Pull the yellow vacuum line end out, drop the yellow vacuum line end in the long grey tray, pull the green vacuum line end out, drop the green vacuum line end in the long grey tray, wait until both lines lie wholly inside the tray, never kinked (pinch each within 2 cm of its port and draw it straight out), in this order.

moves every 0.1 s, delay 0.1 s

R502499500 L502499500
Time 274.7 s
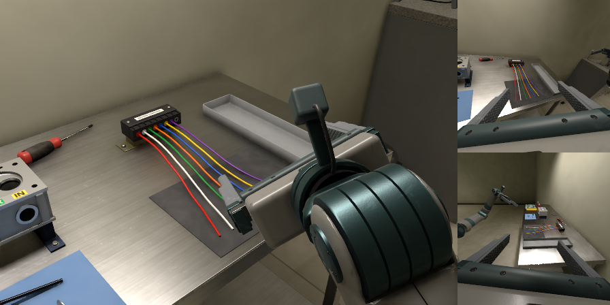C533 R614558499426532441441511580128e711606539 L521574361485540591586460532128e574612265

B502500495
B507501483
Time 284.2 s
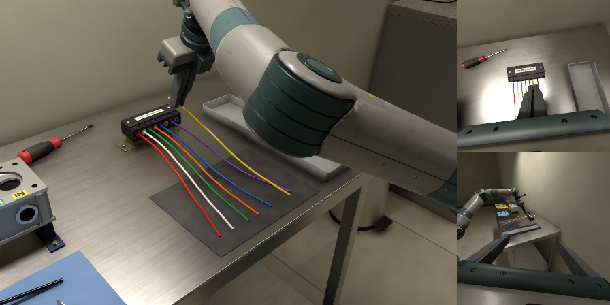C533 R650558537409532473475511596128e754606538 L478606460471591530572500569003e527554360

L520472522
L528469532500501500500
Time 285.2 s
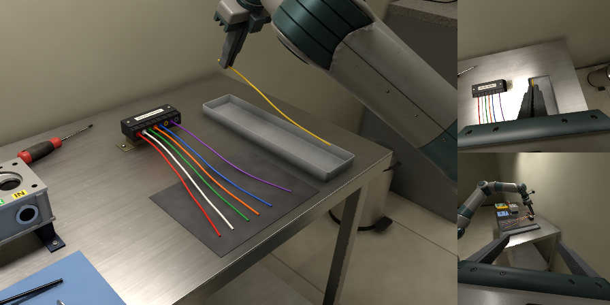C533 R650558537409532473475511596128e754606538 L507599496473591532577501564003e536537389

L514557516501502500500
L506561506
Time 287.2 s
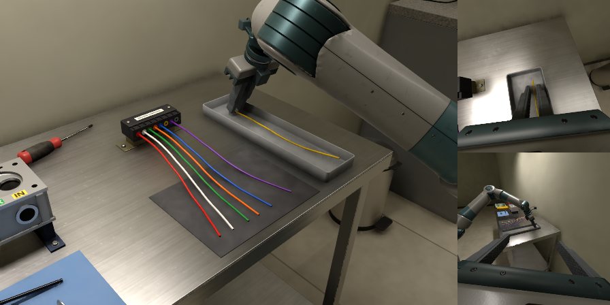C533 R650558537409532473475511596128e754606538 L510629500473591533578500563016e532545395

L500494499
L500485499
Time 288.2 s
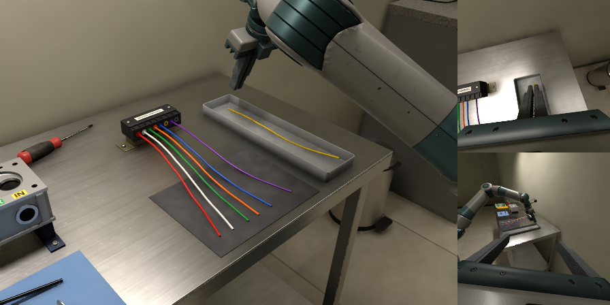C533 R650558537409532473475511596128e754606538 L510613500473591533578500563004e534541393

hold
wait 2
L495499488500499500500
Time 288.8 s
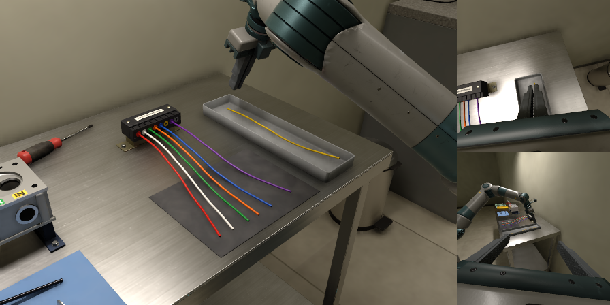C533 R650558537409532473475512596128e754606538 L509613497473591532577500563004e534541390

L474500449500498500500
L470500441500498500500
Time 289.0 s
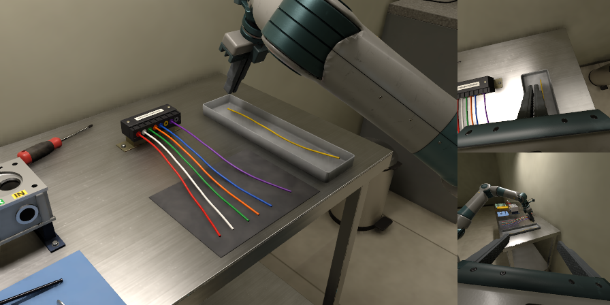C533 R650558537409532473475511596128e754606538 L505613489473591532577500564004e532543383

L469501438500498500500e486524444
L468501437500497500500e487528445
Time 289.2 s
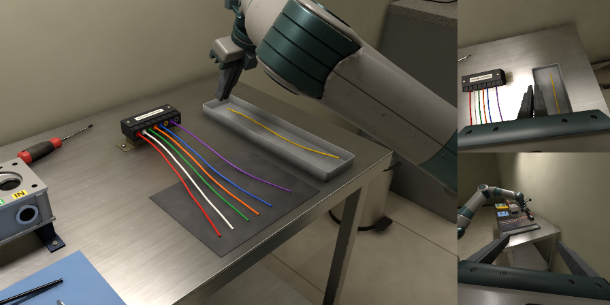C533 R650558537409532473475511596128e754606538 L499614479472590533576500565004e530546372

L468502437e489531446
L468501437499497500500e492533449
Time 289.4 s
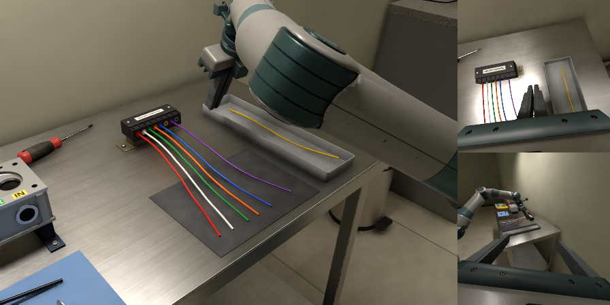C533 R650558537409532473475511596128e754606538 L494614468472590532575500566004e528552362

L469501437499497500500
L469501438499497500500
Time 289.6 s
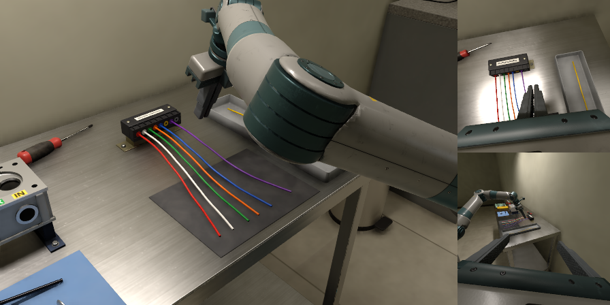C533 R650558537409532473475511596128e754606538 L489614457472590532574500567004e527559352

L471502444499497500500
L477508461
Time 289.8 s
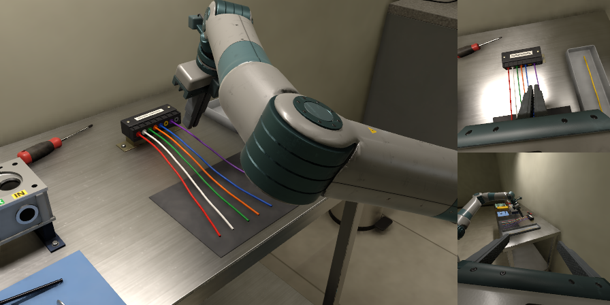C533 R650558537409532473475511596128e754606538 L483615447471590532573499568004e526566344

L483513480
L491512494
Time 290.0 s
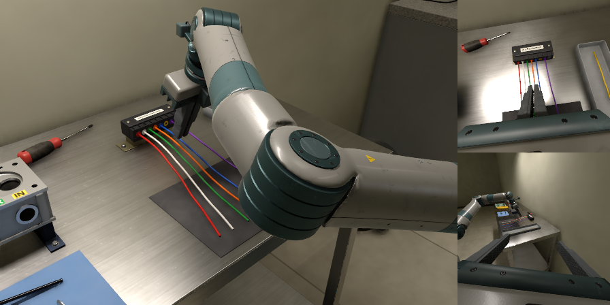C533 R650557537409532473475511596128e754606538 L480617442471591531573499569004e526571341

L495508500
hold
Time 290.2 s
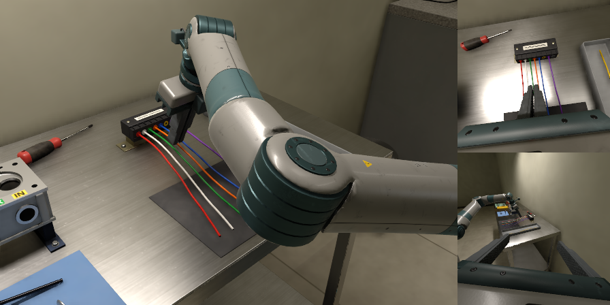C533 R650558537409532473475512596128e754606538 L479619442471591531573500569004e525571342

hold
hold
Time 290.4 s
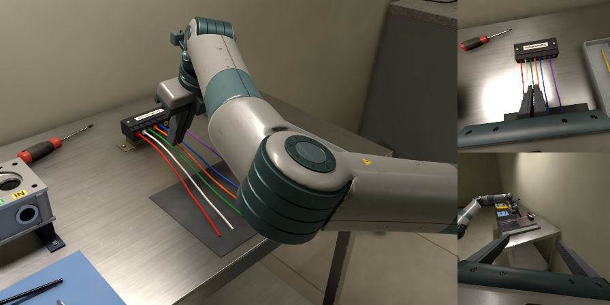C533 R650558537409532473475511596128e754606538 L478619442471591530572500569004e525571342

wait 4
L502498499
hold
hold
L502499500
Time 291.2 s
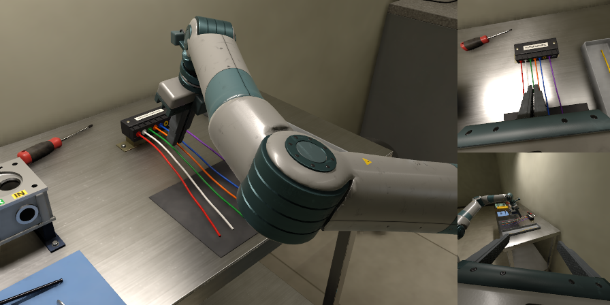C533 R650558537409532473475511596128e754606538 L479619442471591530572500569004e525571342

hold
hold
L499502501
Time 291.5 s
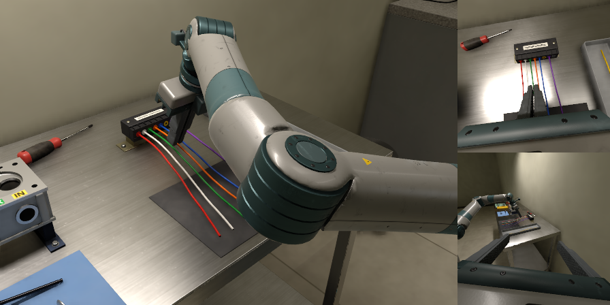C533 R650558537409532473475511596128e754606538 L479619442471591530572500569004e525571342

L496506503
L492508508
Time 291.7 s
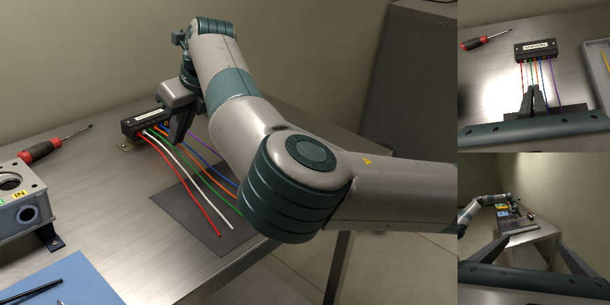C533 R650558537409532473475511596128e754606538 L478620443471591530572500569004e525571342

L488507513
L484504518
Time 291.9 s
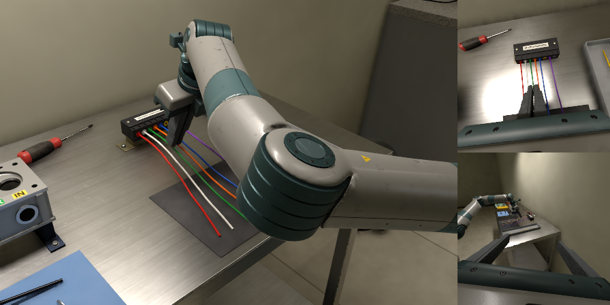C533 R650558537409532473475511596128e754606538 L477622444471591530572500569004e525569345

L482503521
L482504521
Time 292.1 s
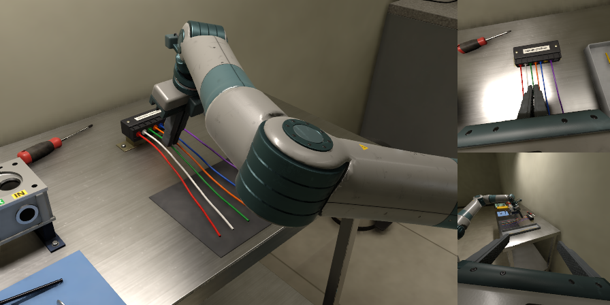C533 R650558537409532473475511596128e754606538 L474623447471591530572500569004e525566349

L482504521
L483504519
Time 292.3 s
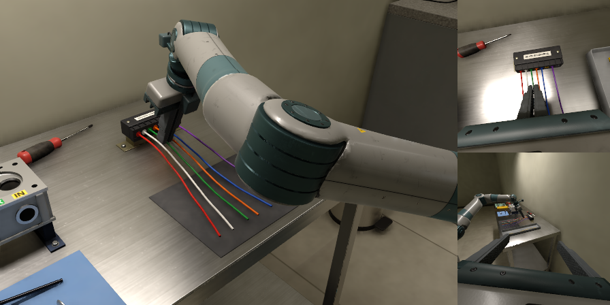C533 R650558537409532473475511596128e754606538 L470623451471591530572500569004e524563354

L485503517
L488502513
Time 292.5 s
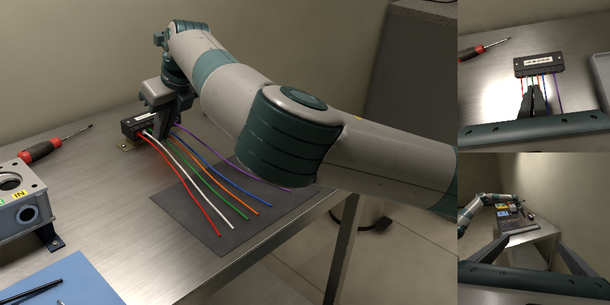C533 R650557537409532473475511596128e754606538 L468624454471591530572500569004e524562358

L491501511
hold
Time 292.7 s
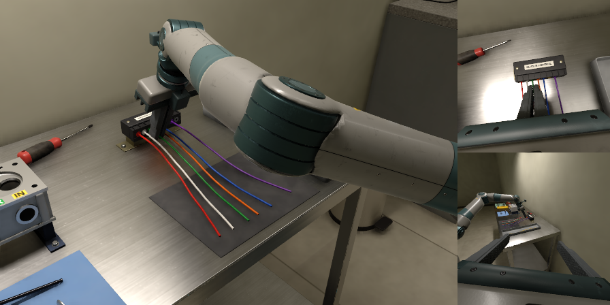C533 R650557537409532473475511596128e754606538 L466625456472591529572500569004e524561360

hold
L496500504
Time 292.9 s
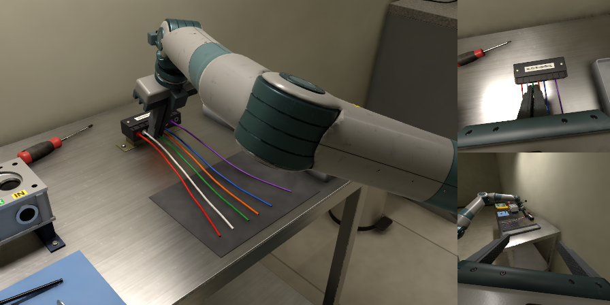C533 R650557537409532473475511596128e754606538 L465625456472591529572500569004e524561361

hold
hold
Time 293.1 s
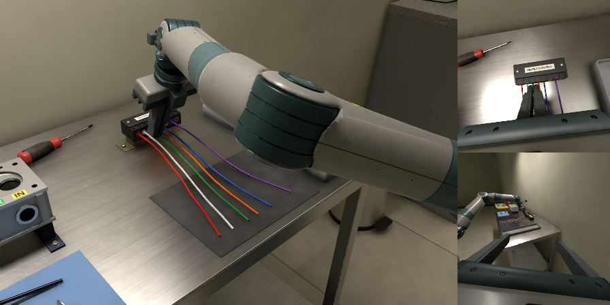C533 R650557537409532473475511596128e754606538 L465625456472591529572500569004e524561362

L498499503501500501495
hold
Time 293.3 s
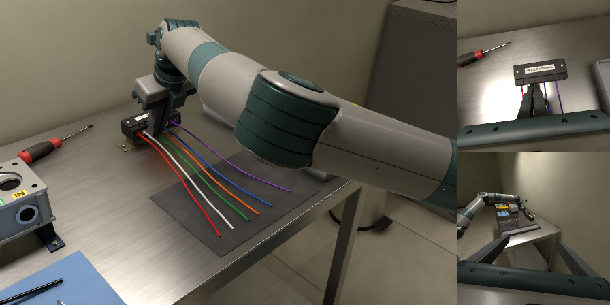C533 R650558537409532473475511596128e754606538 L465625457472591529572500569004e524561362

hold
hold
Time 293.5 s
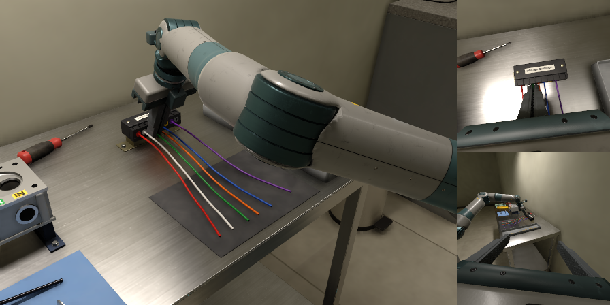C533 R650557537409532473475511596128e754606538 L465625457472591529572500569003e524561362

L499499502
L502499499e498507495
L505499496e499507490
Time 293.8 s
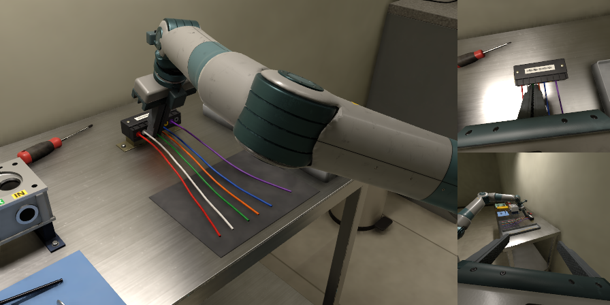C533 R650558537409532473475511596128e754606538 L465625457471591529572500569003e524561362

L508499492
L512498489501500500500
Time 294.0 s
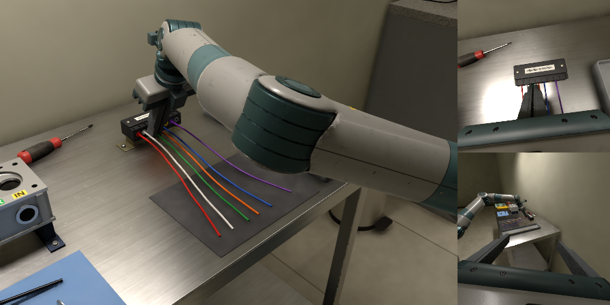C533 R650558537409533473475512596128e754606538 L465625457470591530572501569003e523562360

L516498485
L518497484
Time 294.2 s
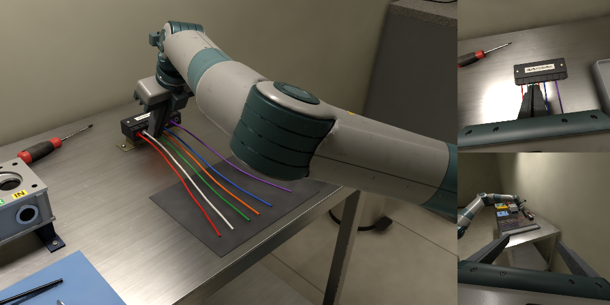C533 R650558538409532473475512596128e754606538 L466625455469590531572501570003e524564356

L515488486
L508477492
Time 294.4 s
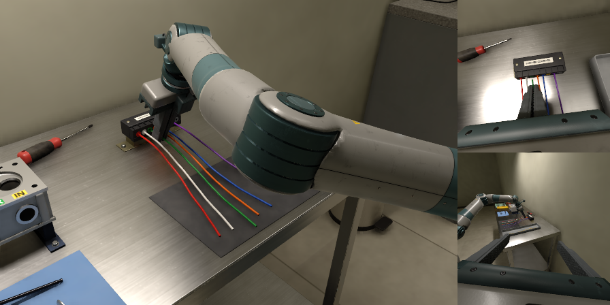C533 R650557537409532473475511596128e754606538 L469624452470590531572500569003e524564353

L504465497
L501457500
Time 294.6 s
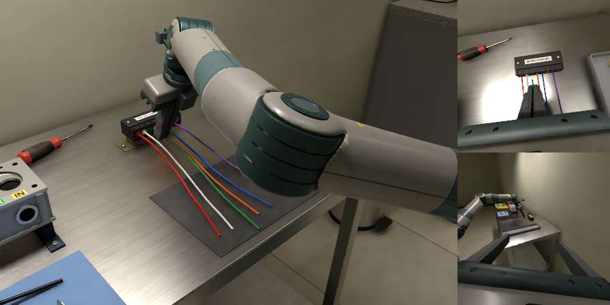C533 R650558537409532473475511596128e754606538 L470619451471591531572500569003e525563353

L500460501
L500469501
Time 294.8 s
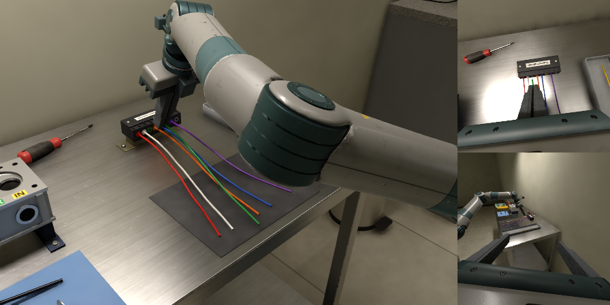C533 R650558537409532473475511596128e754606538 L470611452471591530572500569003e526559354

L500483501
L500492500
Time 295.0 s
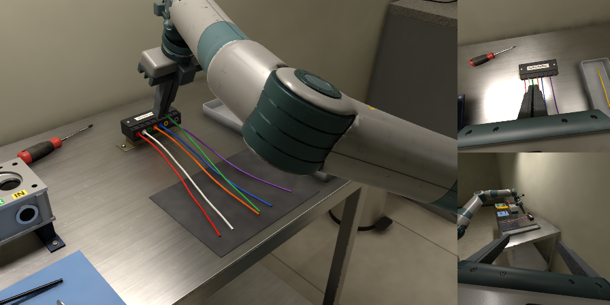C533 R650558537409532473475511596128e754606538 L470608452471591530572500569003e527557355

hold
hold
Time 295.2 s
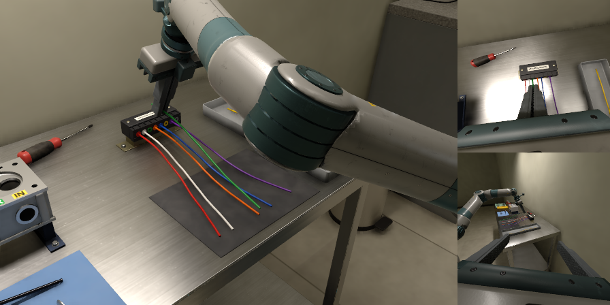C533 R650558537409532473475511596128e754606538 L470607452471591530572500569003e527557355

hold
L506490505
L511481512
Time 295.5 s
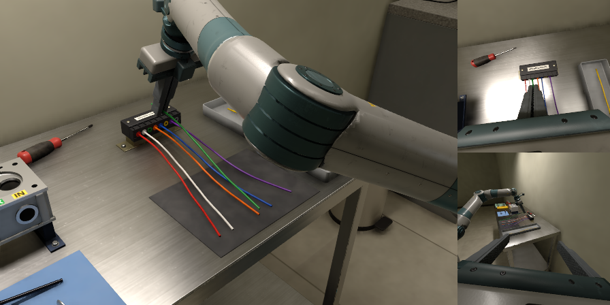C533 R650558537409532473475511596128e754606538 L470607452471591530572500569003e527556356

L521470524e507478522
L530467534e509473529
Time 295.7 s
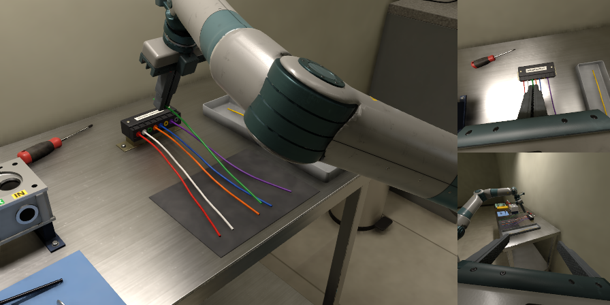C533 R650558537409532473475511596128e754606538 L472603455471591530572500569003e528553358

L538472543500499500500e511471536
L543481548
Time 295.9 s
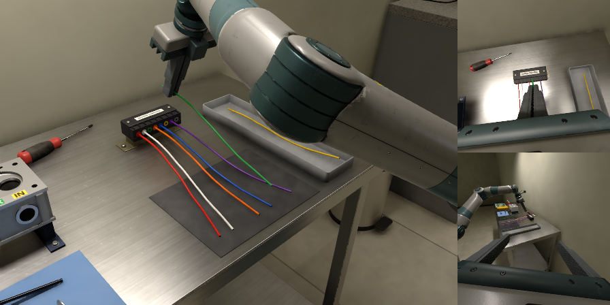C533 R650557537409532473475511596128e754606538 L478597463470591530572500570003e530548364

L545491551500498500500
L546497553
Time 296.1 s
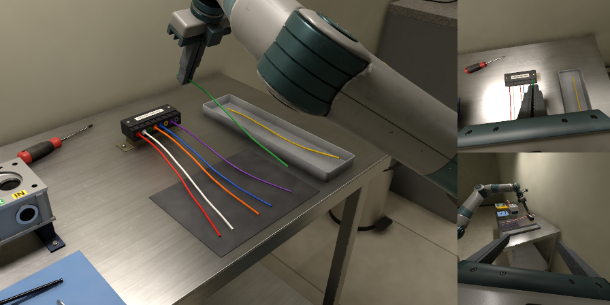C533 R650558537409532473475511596128e754606538 L486595472470591529571501570003e532543371

L546502553501498500500
L544509551e513485546
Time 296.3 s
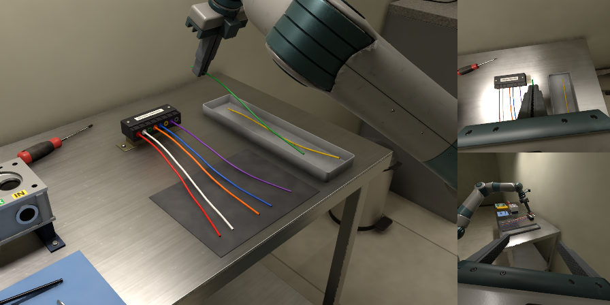C533 R650558537409532473475511596128e754606538 L493595481470591529570501571003e535538379

L538524543501499500500e507495540
L529541532501499500500
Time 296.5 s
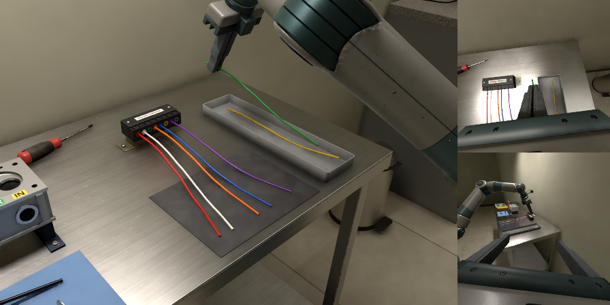C533 R650558537409532473475511596128e754606538 L500598490469591529569501572003e537536386

L517557518
L508562508500500499500
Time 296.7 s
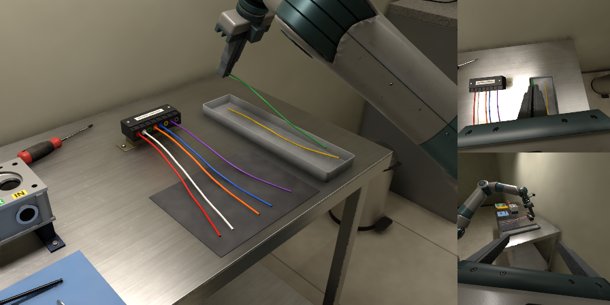C533 R650558537409532473475511596128e754606538 L504607494469591529569501573003e537537390

L503558501
L501548499
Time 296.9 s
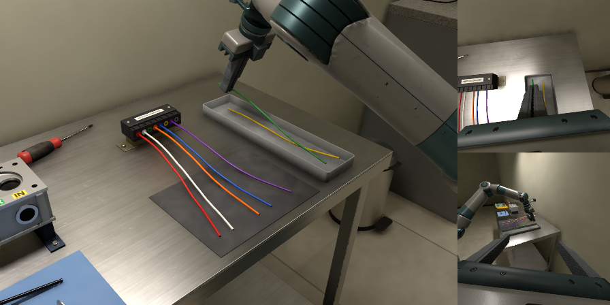C533 R650558537409532473475511596128e754606538 L504618495469591528569501572003e535540392

L500536498e491515506
L501526499
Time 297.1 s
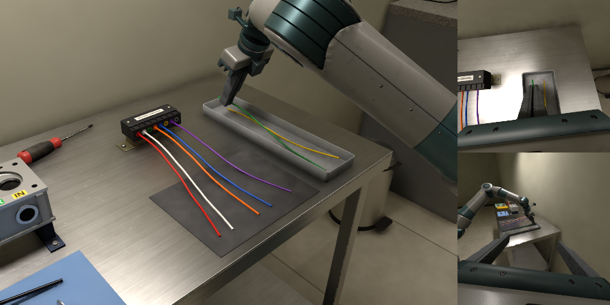C533 R650558537409532473475511596128e754606538 L505626495470591528569500572003e533542393

L500515499
hold
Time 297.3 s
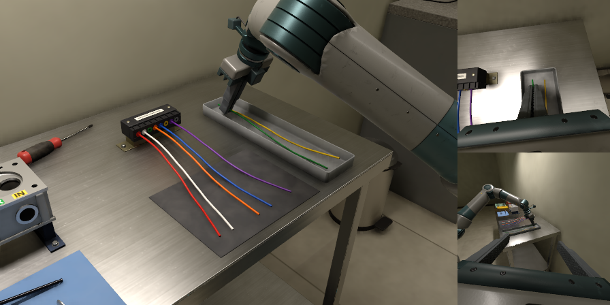C533 R650558537409532473475511596128e754606538 L504629495470591528569500572003e532544394

hold
hold
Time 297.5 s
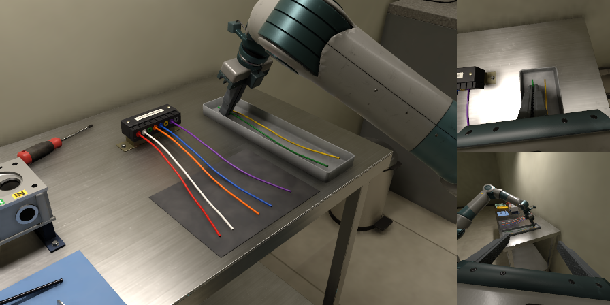C533 R650558537409532473475511596128e754606538 L504630495470591528569500572003e532544394

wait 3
L500499499
hold
hold
L500499499500500500514
hold
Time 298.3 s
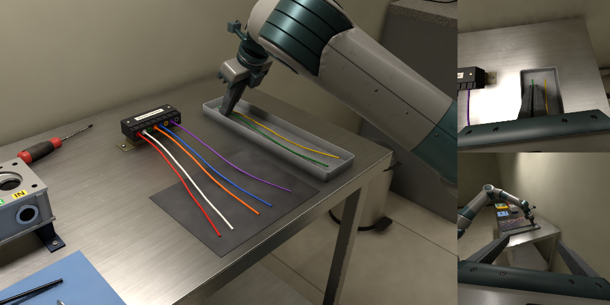C533 R650558537409532473475511596128e754606538 L504630495470591529569500572004e532544393

hold
L501499499
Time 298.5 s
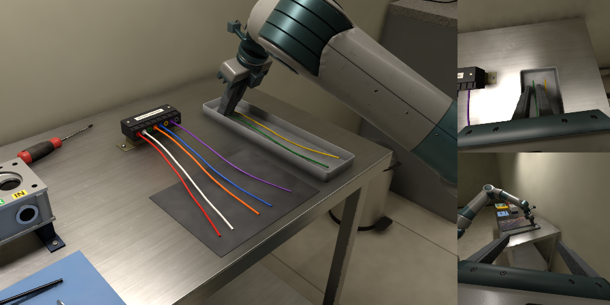C533 R650558537409532473475511596128e754606538 L504630495470591528569500572017e532544394

L501493499
L501482499
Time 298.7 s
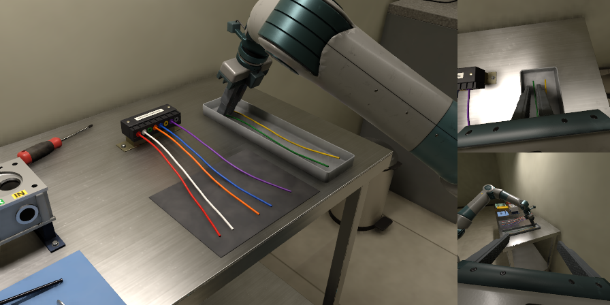C533 R650558537409532473475511596128e754606538 L504630495470591528569500572017e532544393

L502465498
L503449497
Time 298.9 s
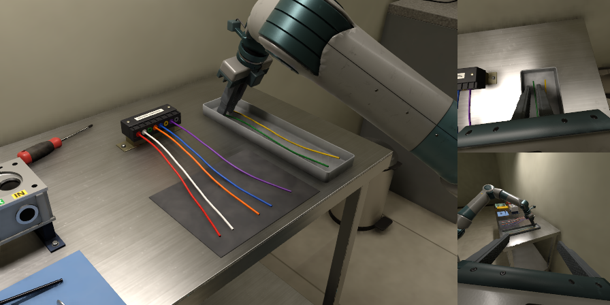C533 R650558537409532473475511596128e754606538 L504627495470591528569500572017e533542393

L509439491501500500540
L517438482500500500540e512480479
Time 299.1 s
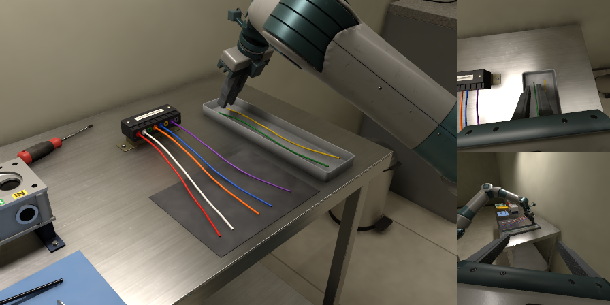C533 R650558537409532473475511596128e754606538 L505618494470591529569500572017e535539390

L525443473500500500540e511481472
L530450467500500500511e511482469
